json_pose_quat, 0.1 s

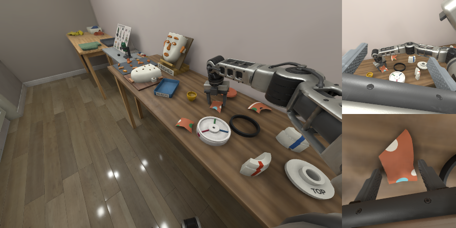R 578 -349 30, -10 -25 -96, -63 -73 25, 68. L 319 135 519, 18 -98 -7, -96 -16 -24, 110. Base. Head -10 44. Camera 121 -14 434, 71 -13 -69, -17 -98 0
{"right": {"position": [0.578, -0.349, 0.030], "rotation": [0.134, 0.930, -0.342, -0.004], "gripper": 0.068}, "left": {"position": [0.319, 0.135, 0.519], "rotation": [0.371, 0.502, -0.531, 0.573], "gripper": 0.110}, "base": [0.000, 0.000, 0.000], "head": [-0.175, 0.768]}

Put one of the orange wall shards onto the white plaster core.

{"right": {"position": [0.578, -0.349, 0.027], "rotation": [0.135, 0.930, -0.342, -0.002]}, "head": [-0.175, 0.767]}
